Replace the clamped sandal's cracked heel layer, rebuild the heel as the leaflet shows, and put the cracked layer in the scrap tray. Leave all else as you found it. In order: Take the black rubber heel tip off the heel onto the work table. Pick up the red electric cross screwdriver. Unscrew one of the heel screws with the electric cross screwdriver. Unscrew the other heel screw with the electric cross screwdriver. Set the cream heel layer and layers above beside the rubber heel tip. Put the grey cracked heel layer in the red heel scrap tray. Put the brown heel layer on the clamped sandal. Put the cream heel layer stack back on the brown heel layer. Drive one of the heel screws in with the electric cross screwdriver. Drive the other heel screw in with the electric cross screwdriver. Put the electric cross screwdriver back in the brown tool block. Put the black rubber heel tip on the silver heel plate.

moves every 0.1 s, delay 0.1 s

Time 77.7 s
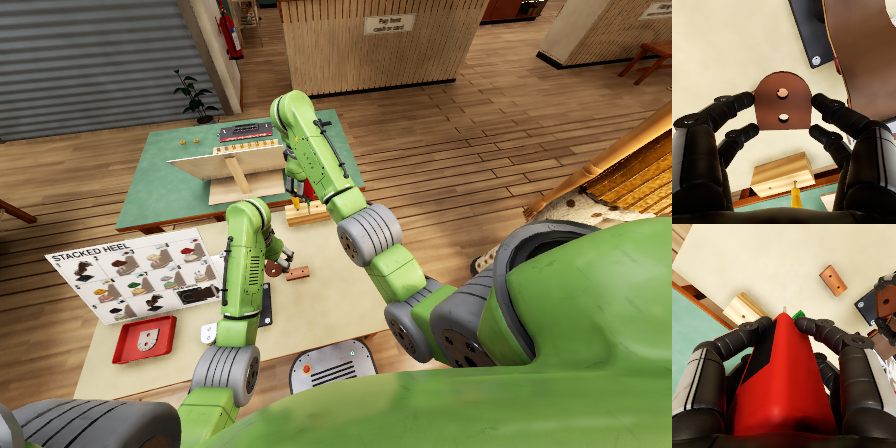C557 R474631366500600500450500413020t520482646i518518645m482517645r482482645e515591303 L449665321500600500402500522054t518534646i518463646m482465646r482536646e448626249

B494491574
B494492570
B495493563
B496494555
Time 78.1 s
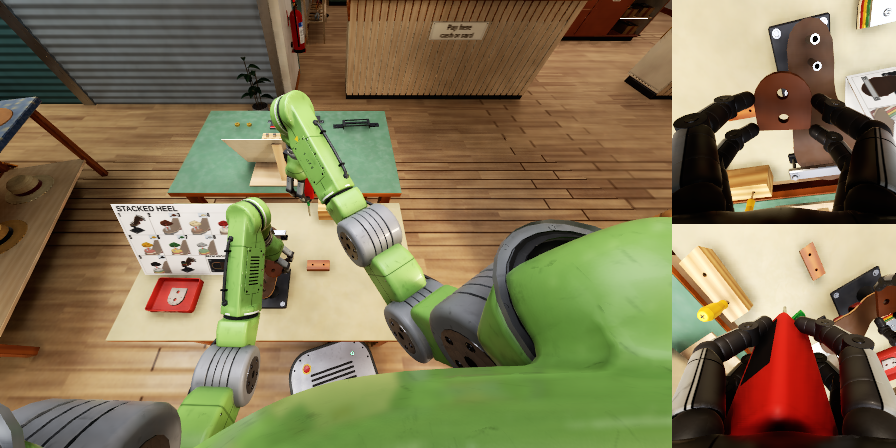C557 R474631366500600500450500413020t520482646i518518645m482517645r482482645e515591303 L449665321500600500402500522054t518534646i518463646m482465646r482536646e448626249

B497495544
L501500500500500501500 B498497532
B499498519
hold
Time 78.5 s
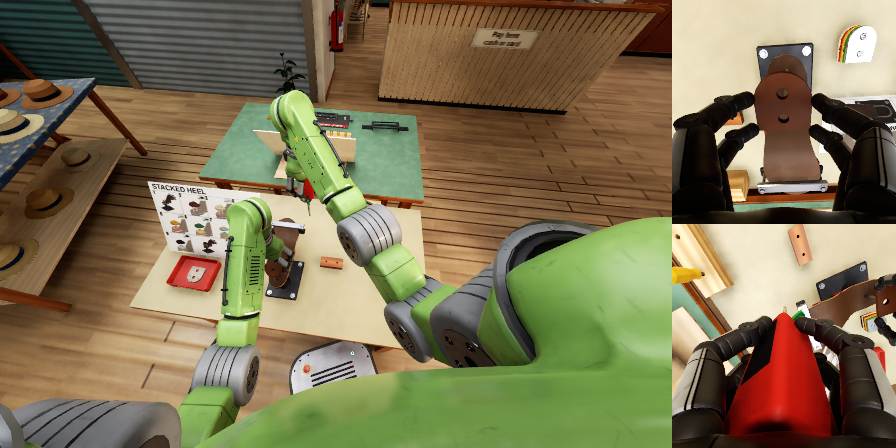C557 R474631366500600500450500413020t520482646i518518645m482517645r482482645e514591304 L449665322500600500402500522054t518534646i518463646m482465646r482536646e448626248

hold
hold
hold
L500499498
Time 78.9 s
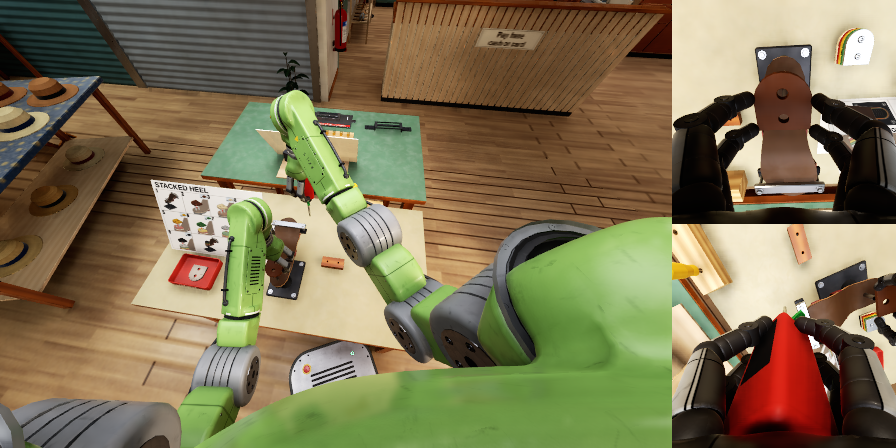C557 R474631366500600500450500413020t520482646i518518645m482517645r482482645e513591303 L449665321500600500402500522054t518534646i518463646m482465646r482536646e448626248

hold
hold
L500505499
L500511499
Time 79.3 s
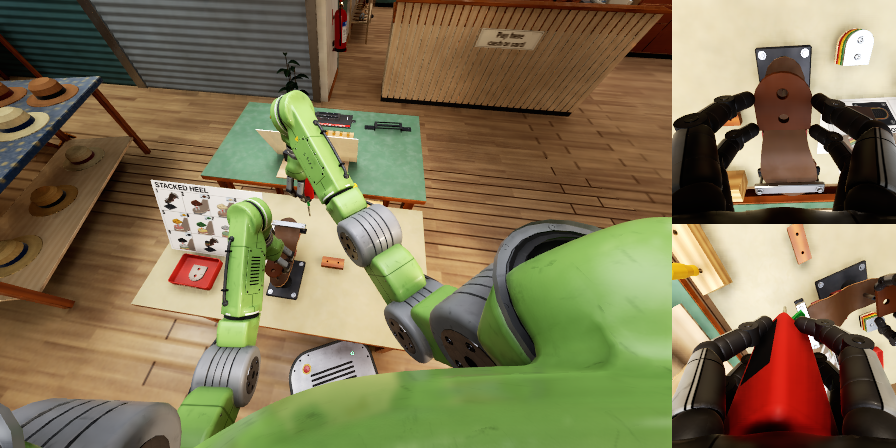C557 R474631366500600500450500413020t520482646i518518645m482517645r482482645e513591303 L449666321500600500402500522054t518534646i518463646m482465646r482536646e448626248

L500514499
L500513498
L500507498
L501502499
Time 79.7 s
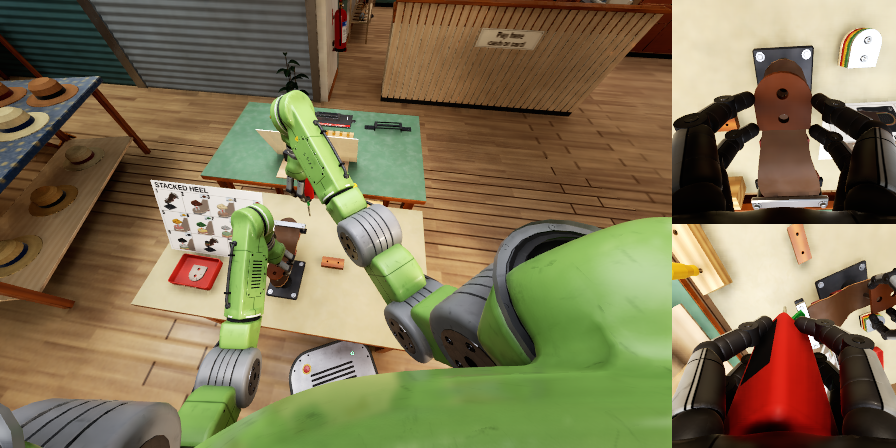C557 R474631366500600500450500413020t520482646i518518645m482517645r482482645e513591303 L449671321500600500402500522054t518534646i518463646m482465646r482536646e448629247

hold
hold
hold
L499501498500499499500
L498502498
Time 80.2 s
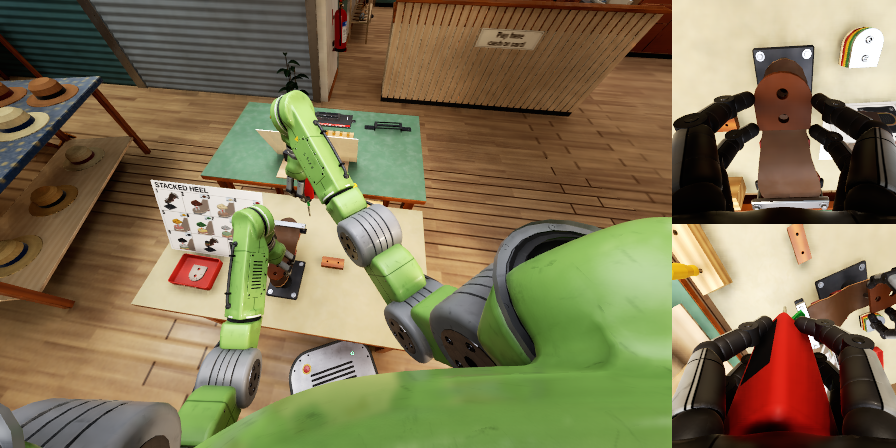C557 R474631366500600500450500413020t520482646i518518645m482517645r482482645e513591303 L449671321500600500402500522054t518534646i518463646m482465646r482536646e448629247

L498502498
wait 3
L501499499
hold
L501501499
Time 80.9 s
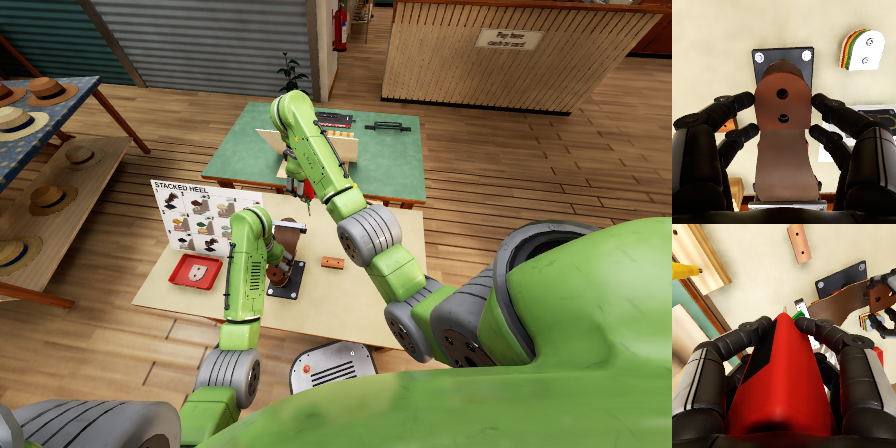C557 R474631366500600500450500413020t520482646i518518645m482517645r482482645e513591303 L448672321500600500402501521054t518534646i518463646m482465646r482536646e447630246

L501503499
hold
hold
hold
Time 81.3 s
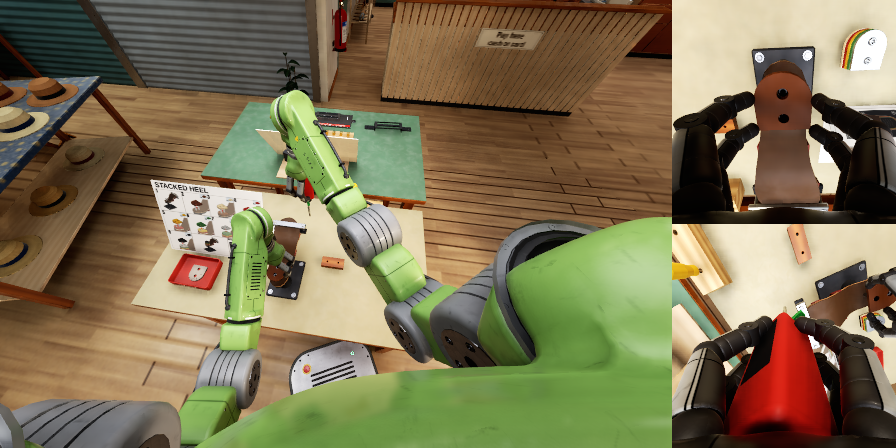C557 R474631366500600500450500413020t520482646i518518645m482517645r482482645e513591303 L449673321501600500402501521054t518534646i518463646m482465646r482536646e448630246

L500506499
L500512499
L501514499
L501513499501500501500
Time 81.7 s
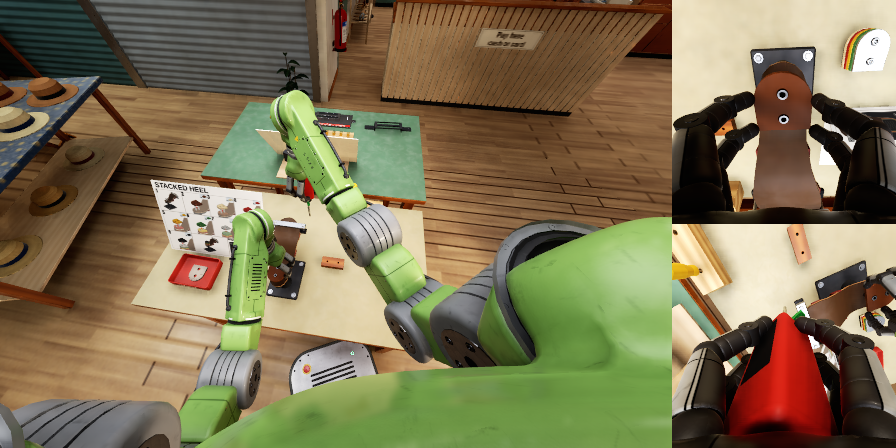C557 R474631366500600500450500413020t520482646i518518645m482517645r482482645e513591303 L449677321500600500402501521054t518534646i518463646m482465646r482536646e448632246

L501513498
L500512498
L500507499
Lt500497499i501505499m501506499r501496500
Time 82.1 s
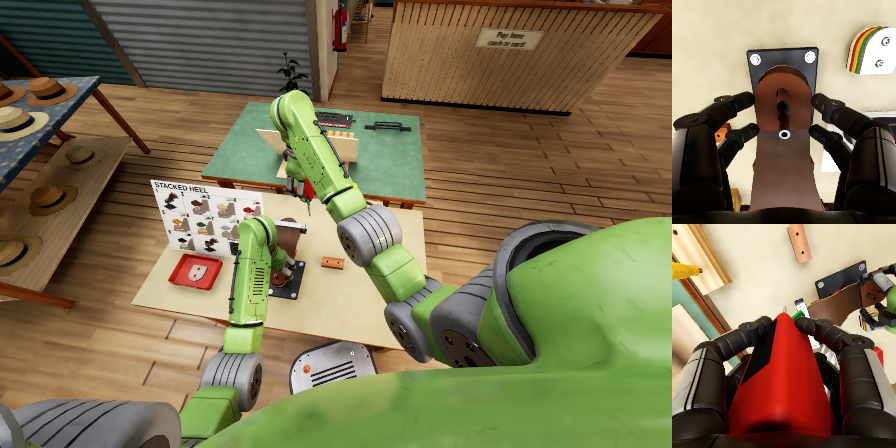C557 R474631366500600500450500413020t520482646i518518645m482517645r482482645e513591303 L449682321500600500402500521054t518534646i518463646m482465646r482536646e448634245

Lt500499500i500502500m500502500r500499500
Lt500501500i500499500m500499500r500501500
Lt500501500i500498500m500498500r500501500
Lt500502500i500498500m500498500r500502500
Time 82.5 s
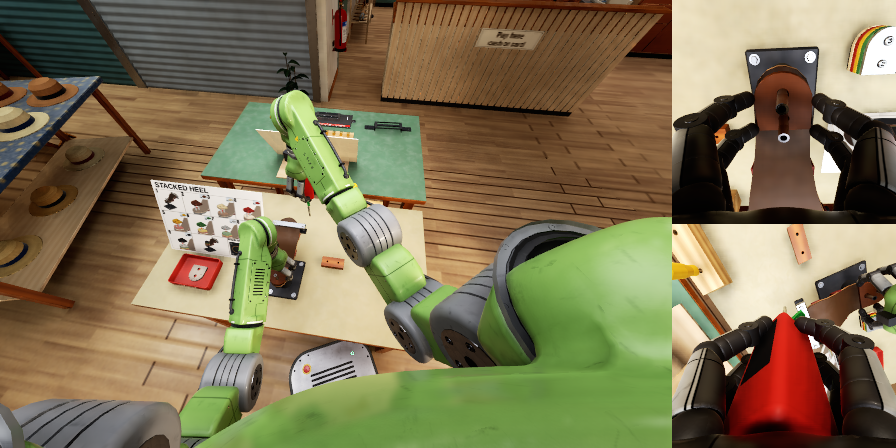C557 R474631366500600500450500413020t520482646i518518645m482517645r482482645e513591303 L449682321500600500402500521056t518535647i518463647m482464646r482537646e448634245

Lt500502500i500497500m500497500r500502500
Lt500506500i500494500m500494500r500506500
Lt500507500m500494500
Li500497500m500495500
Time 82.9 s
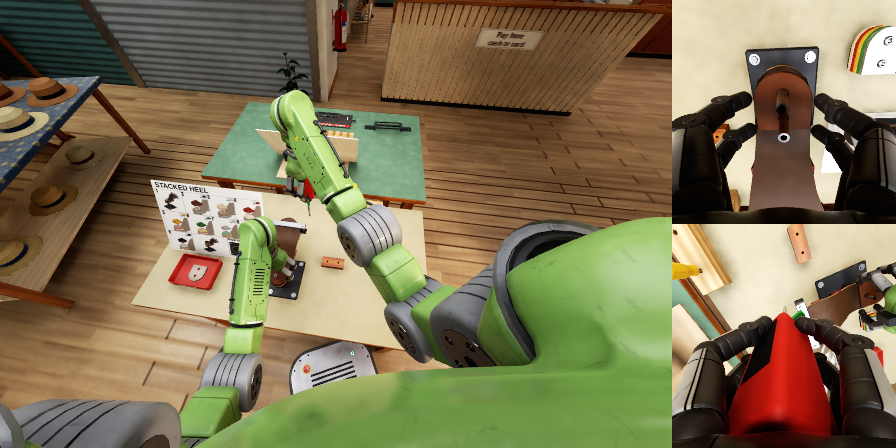C557 R474631366500600500450500413020t520482646i518518645m482517645r482482645e513591303 L449682321500600500402500521062t518538647i518460647m482462646r482539646e448634245

hold
hold
hold
L501490499
L500480499
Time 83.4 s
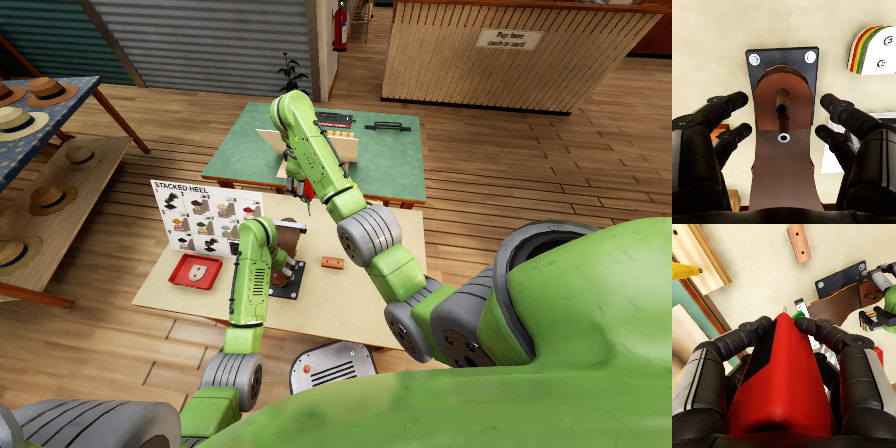C557 R474631366500600500450500413020t520482646i518518645m482517645r482482645e513591303 L449682321500600500402500521070t518543646i518457647m482457646r482543646e448634245

L499472498
L497468498t500501500i500499500m500499500
L487469497
L475476495499499500500
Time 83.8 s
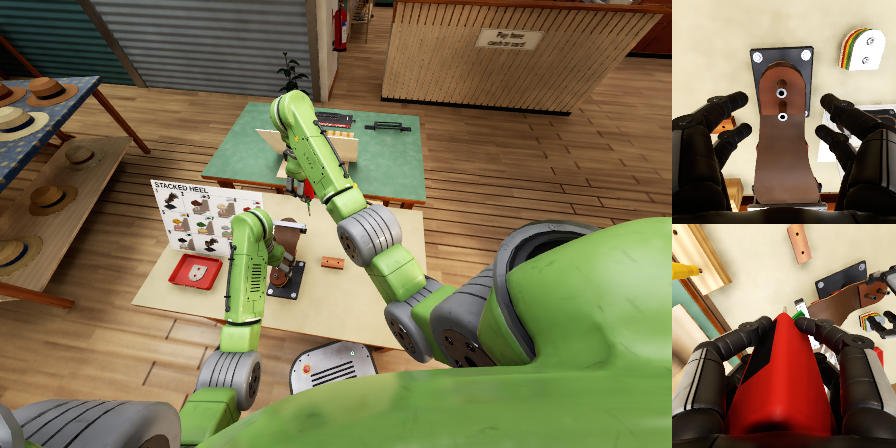C557 R474631366500600500450500413020t520482646i518518645m482517645r482482645e513591303 L448672321500600501402500521070t518543646i518457647m482457646r482543646e447630246

L462488494499498500500
L455500494500498500500
L455513493500498500500e492500498
L459523493500498501500e493503498
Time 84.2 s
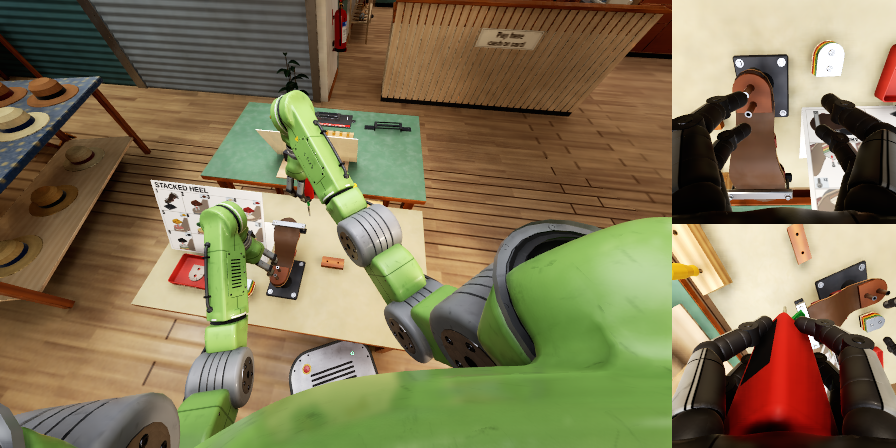C557 R474631366500600500450500413020t520482646i518518645m482517645r482482645e513591303 L433666319501600500402500519072t518544646i518456647m482456646r482543646e445626246

L467534494500498501500
L473540495500498501500
L479541496500498501500
L484540497501498501500
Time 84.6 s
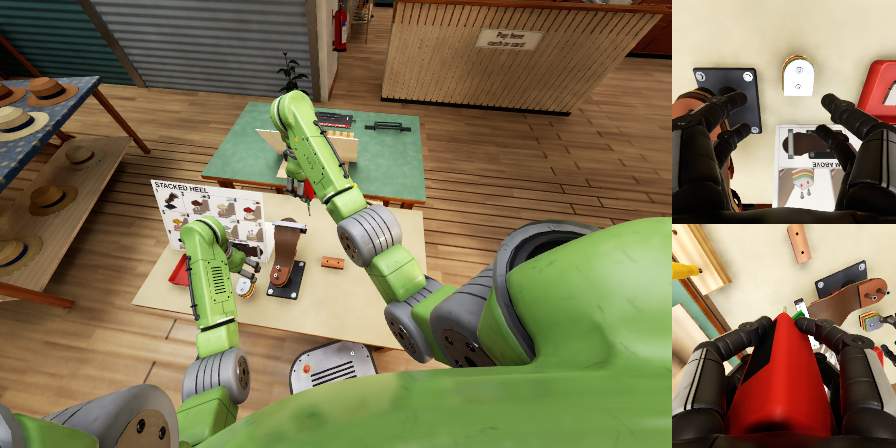C557 R474631366500600500450500413020t520482646i518518645m482517645r482482645e514591303 L418679317501600500401501516072t518544646i518456646m482456646r482543646e442630245

L491532498
L498522499
L501511499
hold
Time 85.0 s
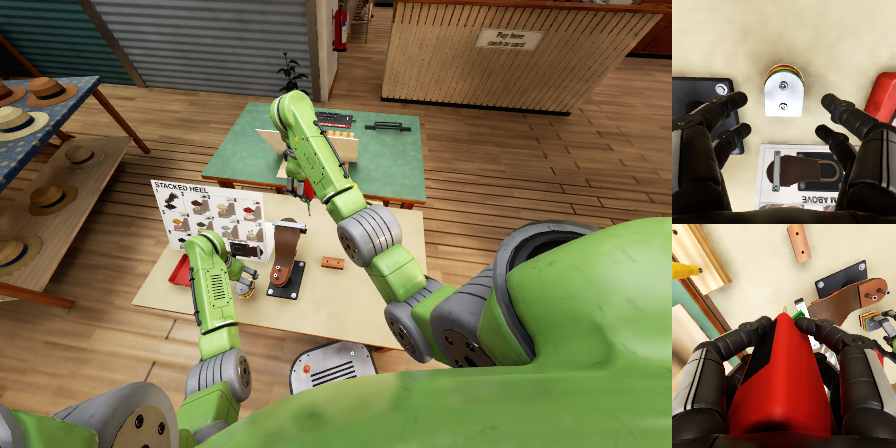C557 R474631366500600500450500413020t520482646i518518645m482517645r482482645e514591303 L413694316500600500401500515072t518544646i518456646m482456646r482543646e442634244

hold
hold
L501509500500499500500
L500518500
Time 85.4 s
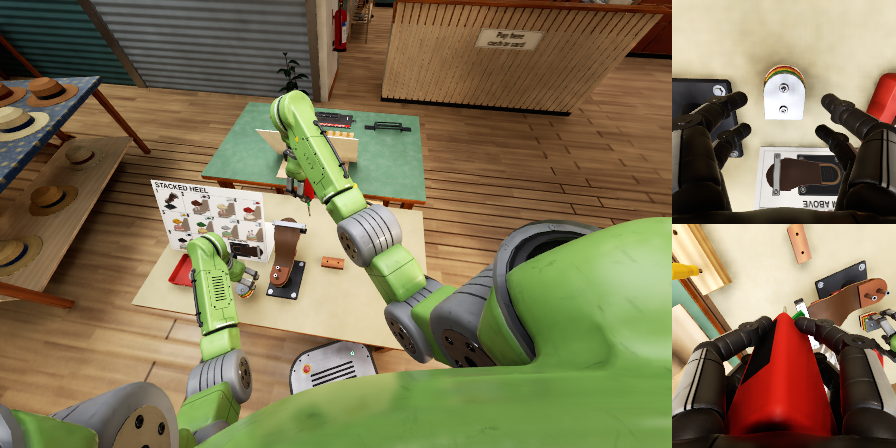C557 R474631366500600500450500413020t520482646i518518645m482517645r482482645e513591303 L413695316500600500401500515072t518544646i518456646m482456646r482543646e442635244

L500522500
L500521499
L501520499
L501517499
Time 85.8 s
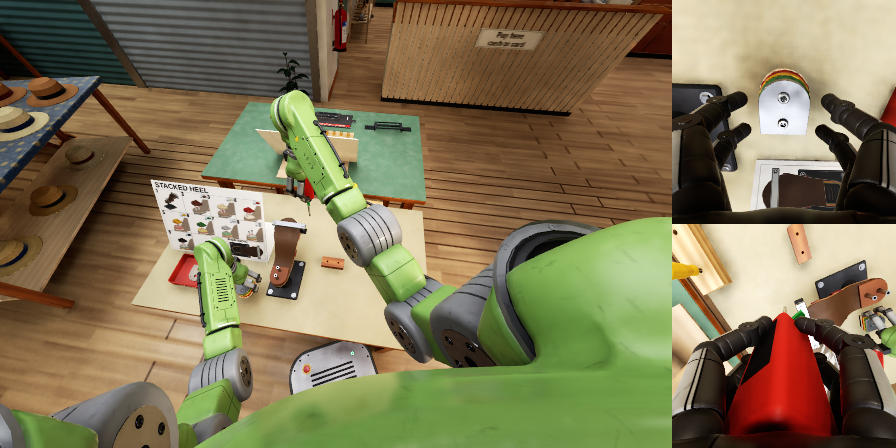C557 R474631366500600500450500413020t520482646i518518645m482517645r482482645e514591303 L413703316500600500401500514072t518544646i518456646m482456646r482543646e442636244

L501510499
L501502499
hold
hold
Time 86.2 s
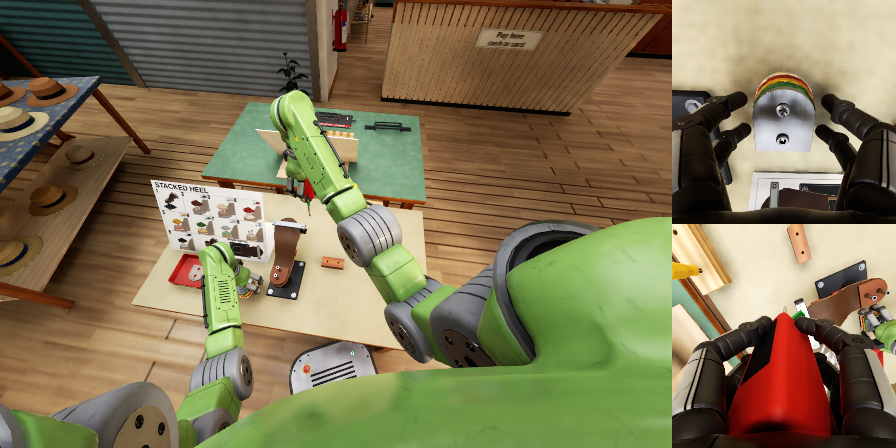C557 R474631366500600500450500413020t520482646i518518645m482517645r482482645e514591303 L413709316500600500401500514072t518544646i518456646m482456646r482543646e441637245

hold
Lt500494500i500506500m500506500r500494500
Lt500489500i500511500m500511500r500489500
Lt500488500i500512500m500512500r500488500
Lt500498500i500504500m500504500r500496500
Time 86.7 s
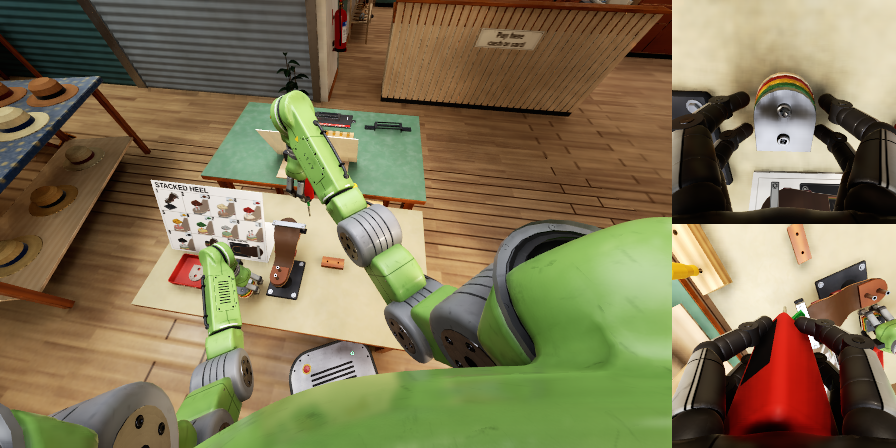C557 R474631366500600500450500413020t520482646i518518645m482517645r482482645e514591303 L413708316500600500401500514062t518539647i518460647m482461646r482539647e442637244

Lt500494498i500510498m500510498r500490498
Lt500487497i500519496m500519496r500481496
Lt500483496i500523494m500524494r500476494
hold
L500496499
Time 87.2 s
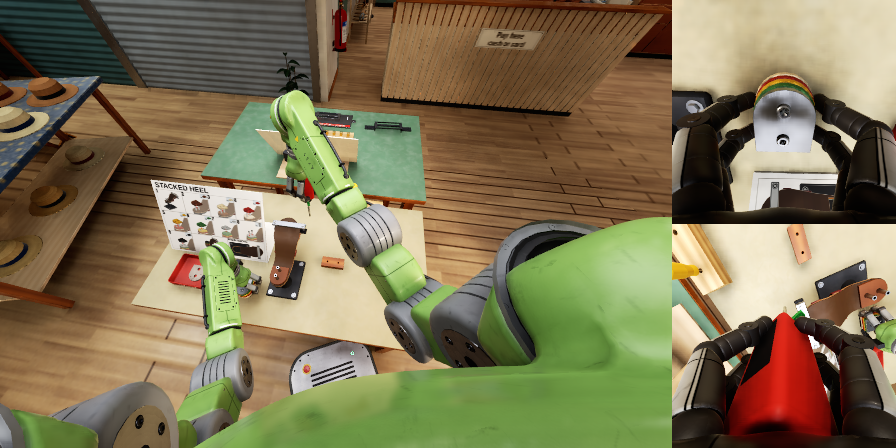C557 R474631366500600500450500413020t520482646i518518645m482517645r482482645e514591303 L413709316500600500401500514051t518533646i518467646m482466646r482534646e442637244

L500490499
Rt498520491i501466481m501468482r501531484 L501485499
L501484499
L501488499
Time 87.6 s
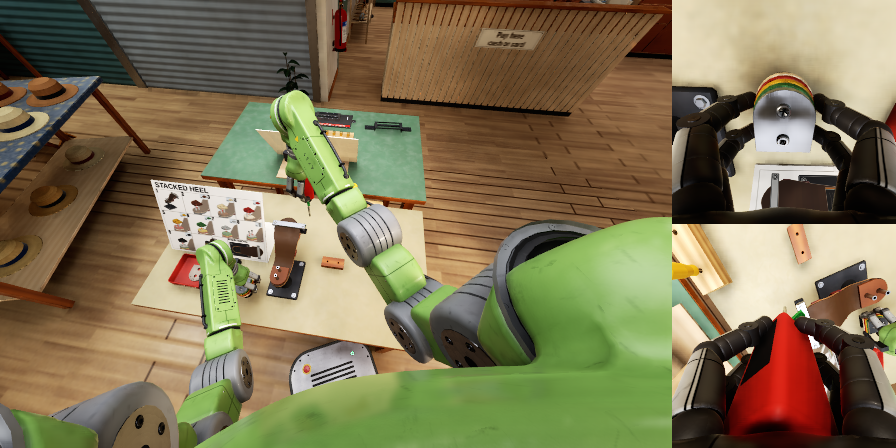C557 R474631366500600500450500413020t519482646i518518645m482517645r482482645e514591303 L413704316500600500401500514051t519533646i518467646m482466646r482533646e442637244

hold
L500497500
hold
hold
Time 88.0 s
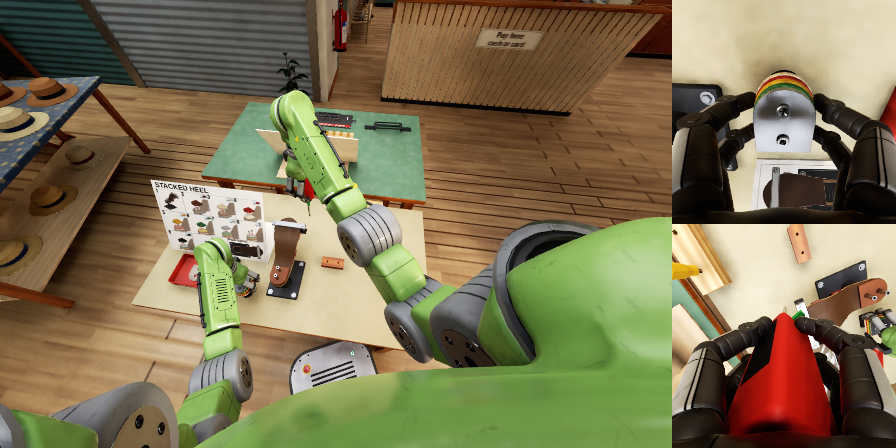C557 R474631366500600500450500413020t519482646i518518645m482517645r482482645e514591303 L413702316500600500401500514051t519533646i518467646m482466646r482533646e442636244

L501499499
hold
L501496498
L501493499
L501487499
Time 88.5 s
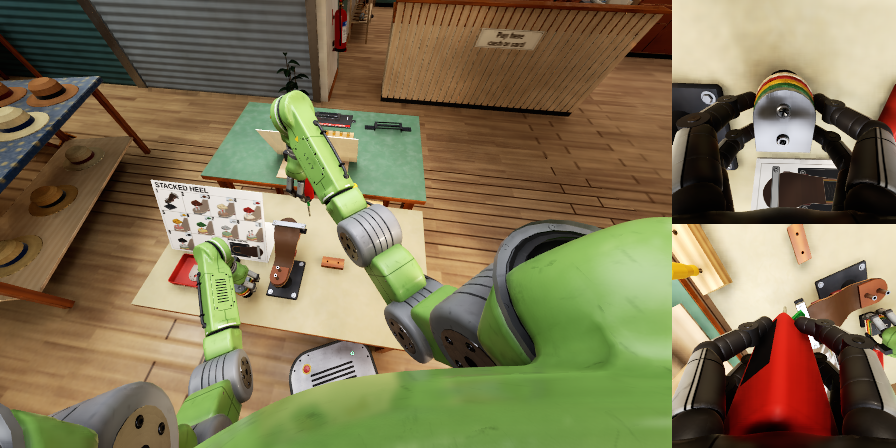C557 R474631366500600500450500413020t519482646i518518645m482517645r482482645e514591303 L413701316500600500401500514051t519533646i518467646m482466646r482533646e442636244

L502481499
L503474499
L505469500
L509465500
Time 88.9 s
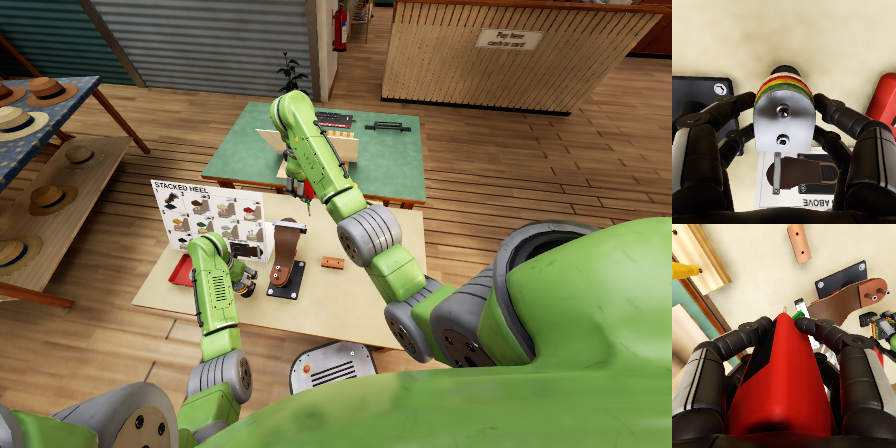C557 R474631366500600500450500413020t519482646i518518645m482517645r482482645e514591303 L414691316500600501401500514051t519533646i518467646m482466646r482533646e442634244

L513464501
L517464502
L520465502
L524468502
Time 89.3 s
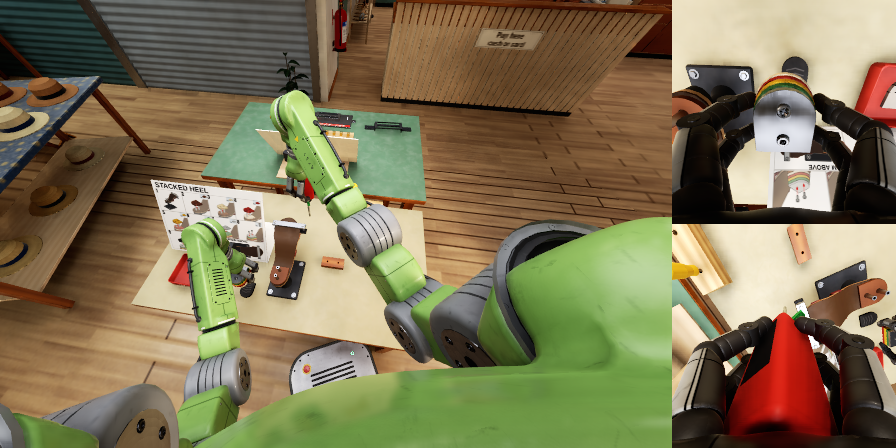C557 R474631366500600500450500413020t519482646i518518645m482517645r482482645e514591303 L420677317500600501401500514051t519533646i518467646m482466646r482533646e443631244

L529472503
L533479503
L536485504
L536492504
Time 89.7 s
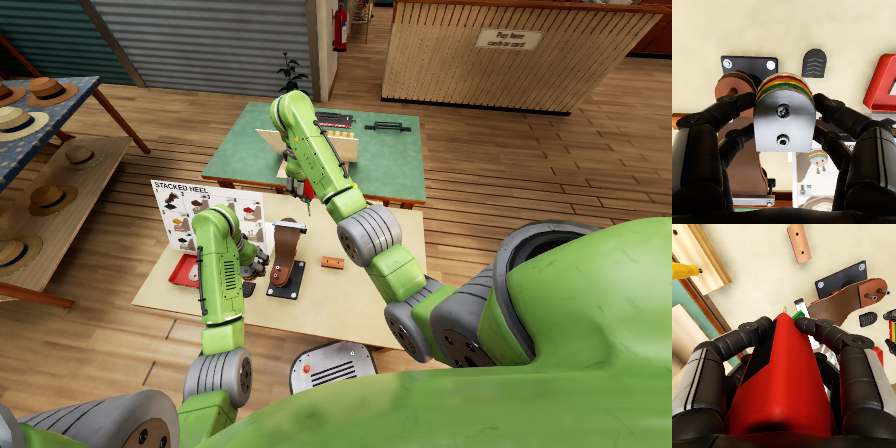C557 R474631366500600500450500413020t519482646i518518645m482517645r482482645e514591303 L432667319499600500401499514051t519533646i518467646m482466646r482533646e444627245

L535498504
L530506503
L523510502500501499500
L515512500
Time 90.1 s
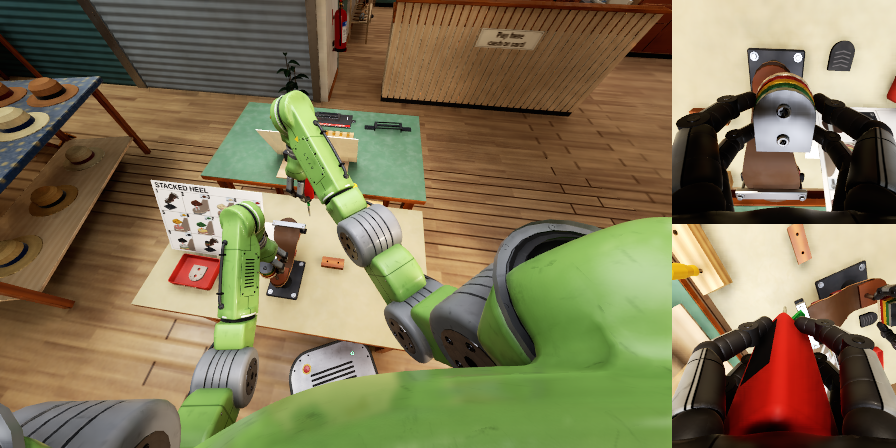C557 R474631366500600500450500413020t519482646i518518645m482517645r482482645e513591303 L446668321499600500401499514051t519533646i518467646m482466646r482533646e447627247

L508511499
L503508499
L501504499
hold
